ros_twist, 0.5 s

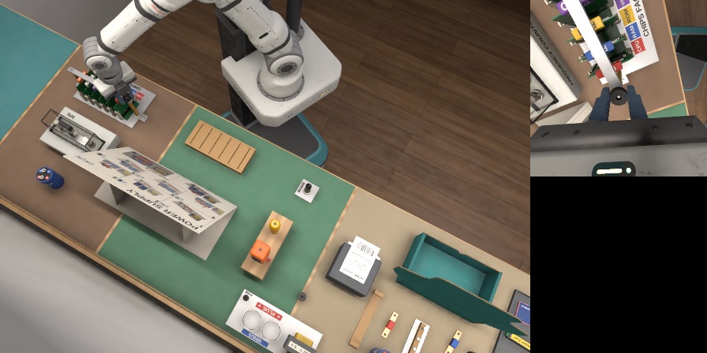R -124 -471 944, 1 -1 -100, -11 99 -1, 25. Base. Camera 647 -479 2080, -25 18 -95, 58 82 0

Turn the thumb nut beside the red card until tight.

twist: {linear: {x: 0.001, y: -0.001, z: 0.000}, angular: {x: 0.01, y: -0.02, z: -2.16}}
gripper: {position: 0.015}
cmd_vel: {linear: {x: 0.000, y: 0.000}, angular: {z: 0.000}}
